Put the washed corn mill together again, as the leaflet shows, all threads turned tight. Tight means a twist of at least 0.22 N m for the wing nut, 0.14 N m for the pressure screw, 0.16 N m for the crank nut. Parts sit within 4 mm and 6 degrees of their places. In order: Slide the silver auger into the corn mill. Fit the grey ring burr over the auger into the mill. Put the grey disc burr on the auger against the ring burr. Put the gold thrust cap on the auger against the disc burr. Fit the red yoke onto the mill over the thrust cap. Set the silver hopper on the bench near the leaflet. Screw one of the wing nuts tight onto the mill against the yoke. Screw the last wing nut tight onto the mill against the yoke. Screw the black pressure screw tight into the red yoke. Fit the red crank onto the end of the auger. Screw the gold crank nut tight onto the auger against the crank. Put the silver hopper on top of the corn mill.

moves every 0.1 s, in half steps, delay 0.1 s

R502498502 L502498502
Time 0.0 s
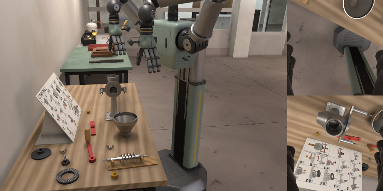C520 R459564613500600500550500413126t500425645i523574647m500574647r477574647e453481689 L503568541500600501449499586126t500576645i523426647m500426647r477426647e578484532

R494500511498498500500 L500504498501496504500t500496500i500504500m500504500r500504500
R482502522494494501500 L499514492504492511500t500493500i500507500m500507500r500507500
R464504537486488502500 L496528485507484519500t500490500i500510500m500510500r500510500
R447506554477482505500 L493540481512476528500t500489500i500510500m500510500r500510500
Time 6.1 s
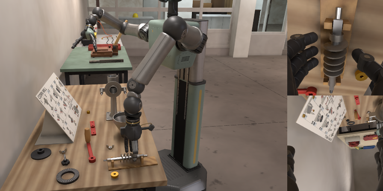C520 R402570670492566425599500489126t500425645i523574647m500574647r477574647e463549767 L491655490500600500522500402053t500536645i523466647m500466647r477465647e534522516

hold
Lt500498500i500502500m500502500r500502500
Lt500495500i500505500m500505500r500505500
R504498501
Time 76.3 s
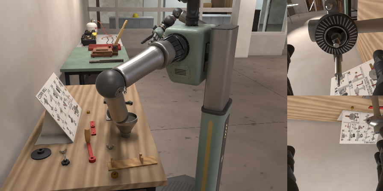C520 R507570708432566468543500410126t500425645i523574647m500574647r477574647e621549707 L459620582486498599483599499126t500573646i523402633m500427647r477405635e473564459

Li500496496r500496497
L499500496500500502500t500499500i500496496m500502500r500496497
L490502486497502504500t500495500m500505500
L478506474493506507500t500492500m500508500
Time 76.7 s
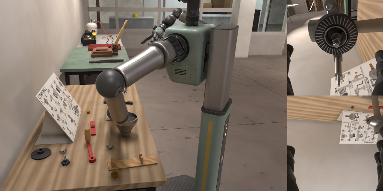C520 R507570708432566468543500410126t500425645i523574647m500574647r477574647e621549707 L459620581486498599482598499126t500575645i523401633m500427647r477399630e473563459

L460510459488512514500t500490500m500510500
L448512445482516522500t500490499m500510499
L443514435477520529500t500492499m500511499
L442514430475526532500t500493500m500511500
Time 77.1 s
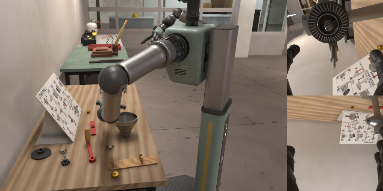C520 R507570708432566468543500410126t500425645i523574647m500574647r477574647e621549707 L451623573493506600472596492109t500565646i523402633m500438647r477397629e476558455

L446512433476528535500t500494500m500511500
L447510435476528537500t500493500m500511500
L453510438478526537500t500493500m500511500
L457508441478526539500t500492499m500512500
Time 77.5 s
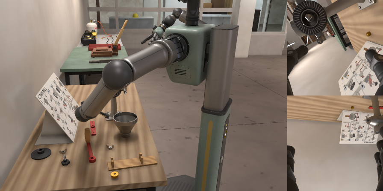C520 R507570708432566468543500410126t500425645i523574647m500574647r477574647e621549707 L439626559509524597446582485088t500557645i523402633m500451647r477397629e480553452

L460506443478528539500t500492499m500512500
L460506443480528539500t500491500m500505500
L462506447480528537500t500491500m500505500
L463506450478530537500t500491500m500504500
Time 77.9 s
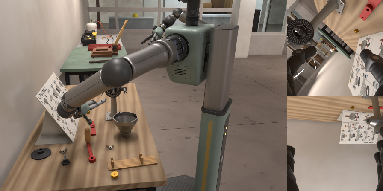C520 R507570708432566468543500410126t500425645i523574647m500574647r477574647e621549707 L429628546518542589421560488068t500549645i523402633m500463647r477397629e479551452

L463504450478530537500t500491500e468488521
L465504450478530537500t500490500m500502500
L463504450478530539500t500496500i500496497m500508499r500501501
L465506450476532537500t500499500i500496496m500501500r500501500
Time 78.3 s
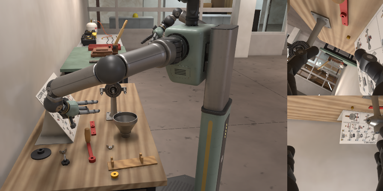C520 R507570708432566468543500410126t500425645i523574647m500574647r477574647e621549707 L420629535522560577406535500055t500539645i523402633m500467647r477397629e473549456

L461504449474532536500t500498500i500496496m500499500
L459504453474530534500t500497500
L455506452473530532500r500499499
L452508454471530532500r500499500
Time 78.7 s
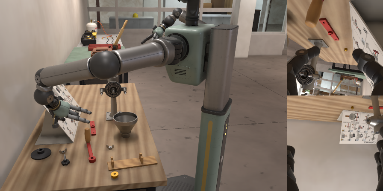C520 R507570708432566468543500410126t500425645i523574647m500574647r477574647e621549707 L411631523519577560402510519051t500537645i523398630m500468646r477399629e468547461

L446508457469532530500r500500501
L441510461465530527500r500500501e459474544
L433514465464528525500
L426520470462528524500
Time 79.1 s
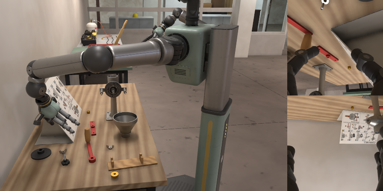C520 R507570708432566468543500410126t500425645i523574647m500574647r477574647e621549707 L399633513512592538409495541050t500535645i523398629m500467646r477397629e461543469

L422532482461526518500r500499499
L423542490463524515500
L444554497470518512500r500498498e457532584
L469560501478510509500e475538557
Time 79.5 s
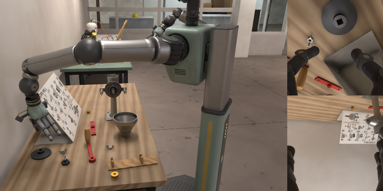C520 R507570708432566468543500410126t500425645i523574647m500574647r477574647e621549706 L382639508503599510420497559050t500535645i523398629m500467646r477399631e449541487

L490554500489504504500
L500538500
L504520499
Lr500497497
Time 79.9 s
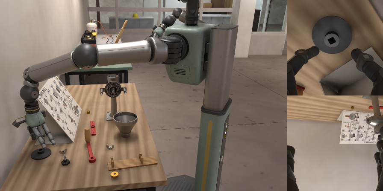C520 R507570708432566468543500410126t500425645i523574647m500574647r477574647e622549706 L378651508500600500423500564050t500535645i523398629m500467646r477399631e446548495

hold
hold
hold
L504508499t500498500m500501500r500498498
L507518497t500499500
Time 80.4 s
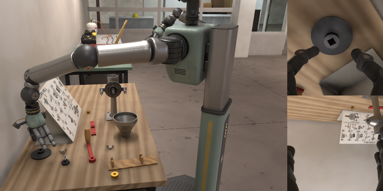C520 R507570708432566468543500410126t500425645i523574647m500574647r477574647e622549706 L378651508500600500423500564050t500535645i523398629m500467646r477399631e446548495

L511530496t500492499i500502502m500512498r500499499
L511538496t500499500i500499500m500501500r500498498
L507538497t500498500m500502500
L502532498m500498501r500496496
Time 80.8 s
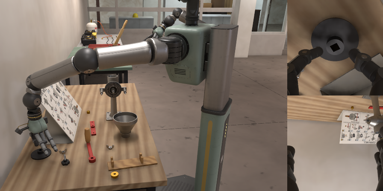C520 R507570708432566468543500410126t500425645i523574647m500574647r477574647e622549706 L380659508500600500423500564041t500531645i523398629m500473646r477400632e446551495

L502520500r500496496
L502510500
hold
hold
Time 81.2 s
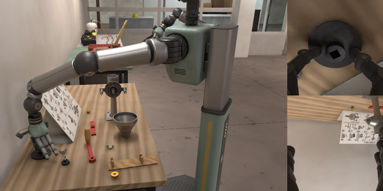C520 R507570708432566468543500410126t500425645i523574647m500574647r477574647e621549706 L380663508500600500423500564042t500531645i523397629m500471646r477400632e446554496

hold
Lt500498500m500502500r500497497
Lt500495500m500505500
hold
Lt500495500m500505500
Lt500495500m500505500
Lt500495500m500505500
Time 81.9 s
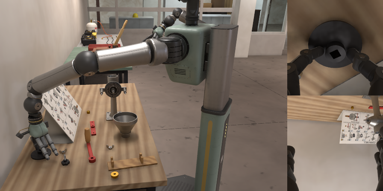C520 R507570708432566468543500410126t500425645i523574647m500574647r477574647e621549706 L380663508500600500423500564033t500526645i523397629m500476647r477401632e446554496

Lt500495500m500505500
Lt500501500m500505500
Lt500493498i500502501m500511497r500497497
Lt500480492i500505504m500529487r500500499
Lt500468485i500506505m500543474r500503502
Lt500467483i500506505m500545471r500505504
Lt500467483i500506505m500546471r500504503
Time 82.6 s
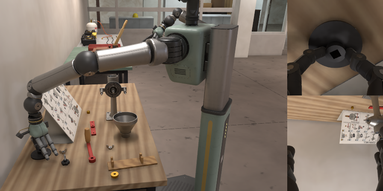C520 R507570708432566468543500410126t500425645i523574647m500574647r477574647e621549706 L380663508500600500423500564025t500523645i523401632m500480646r477404635e446554496

Li500506505r500503502
Li500507505r500502501
Li500507504
Li500507504r500499499
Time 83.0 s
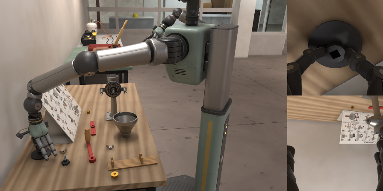C520 R507570708432566468543500410126t500425645i523574647m500574647r477574647e621549706 L380663508500600500423500564024t500522644i523408637m500480646r477412641e446554497

L502496498i500507504
L502484498i500507504
L502468498i500507504
L502452500502498500500
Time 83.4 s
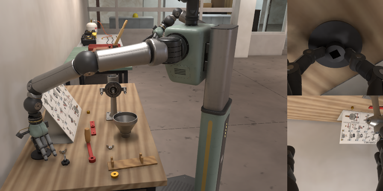C520 R507570708432566468543500410126t500425645i523574647m500574647r477574647e622549706 L380662508500600500423500564024t500522644i523416642m500480646r477416643e446554496

L506440501506498501500
L512430502514494500500
L522426501525490498500
L541422508535482495500
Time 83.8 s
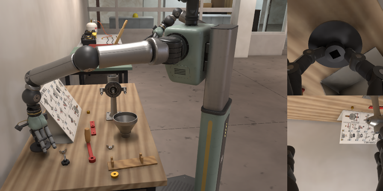C520 R507570708432566468543500410126t500425645i523574647m500574647r477574647e622549706 L381651508500600505421497562024t500522644i523421645m500480646r477416643e448547489

L562418518544476491500
L579430526547472483500
L586446536548470477500
L585462542545468471500
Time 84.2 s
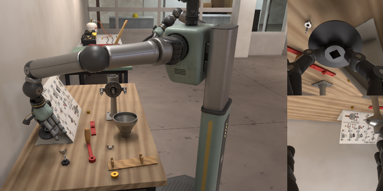C520 R507570708432566468543500410126t500425645i523574647m500574647r477574647e622549706 L392635512503594535411487545024t500522644i523421645m500480646r477416643e460544469

L582472545544468464500
L578480547541468460500
L574486546537468459500
L572490548535468457500
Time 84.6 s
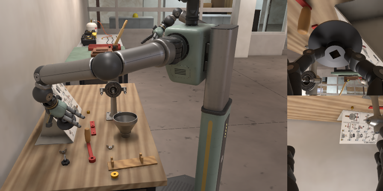C520 R507570708432566468543500410126t500425645i523574647m500574647r477574647e621549706 L410628522512576563402500519024t500522644i523421645m500480646r477416643e472548457

L569492549533468455500
L567494549532470452500
L567494551532470452500
L569494551530468452500e538508478
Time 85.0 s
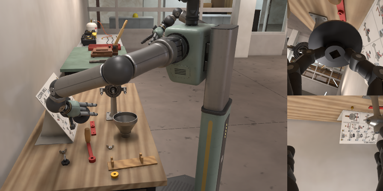C520 R507570708432566468543500410126t500425645i523574647m500574647r477574647e621549707 L424626533516554583405531498024t500522644i523421645m500480646r477416643e482549450

L569494551528470452500e533510483
L571492553528470452500
L575490554530470452500
L580486557530470452500e503498496
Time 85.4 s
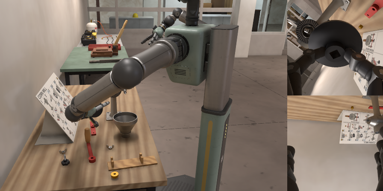C520 R507570708432566468543500410126t500425645i523574647m500574647r477574647e621549707 L439625544511532594424564487024t500522644i523421645m500480646r477416643e489550446

L580484561530470452500e485500508
L578484571531470454500e465514519
L569484578530474460500e451532529
L545488576523480471500e446542536
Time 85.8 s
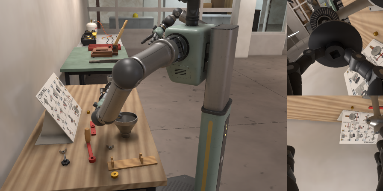C520 R507570708432566468543500410126t500425645i523574647m500574647r477574647e621549707 L455621558495509599454588490024t500522644i523421645m500480646r477416643e487551447

L519494570515488482500e449546539
L504496553507494491500
L498498536
L499498518
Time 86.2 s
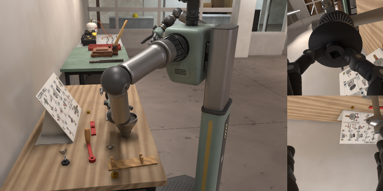C520 R507570708432566468543500410126t500425645i523574647m500574647r477574647e621549707 L460620573485499599469595496024t500522644i523421645m500480646r477416643e477559454

hold
hold
L502498502502500500500
L500498510
